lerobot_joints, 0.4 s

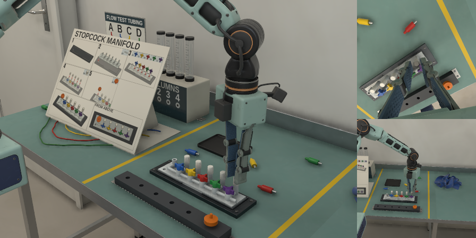R joints 7 50 -43 95 42 52 133, 449 -321 76, -1 0 -100, -35 -94 0, 22. Torso joints 346. Base. Camera -179 -740 520, 67 62 -40, 68 -73 -1
{"j1.pos": 7.5, "j2.pos": 50.5, "j3.pos": -43.3, "j4.pos": 95.0, "j5.pos": 41.8, "j6.pos": 52.5, "j7.pos": 133.0, "grip.pos": 16, "t1.pos": 346.3, "forward.pos": 0.0, "left.pos": 0.0, "turn_left.pos": 0.0}

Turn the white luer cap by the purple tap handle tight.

{"j1.pos": 12.4, "j2.pos": 46.7, "j3.pos": -35.4, "j4.pos": 95.0, "j5.pos": 33.5, "j6.pos": 49.6, "j7.pos": 100.2, "grip.pos": 16, "t1.pos": 346.3, "forward.pos": 0.0, "left.pos": 0.0, "turn_left.pos": 0.0}
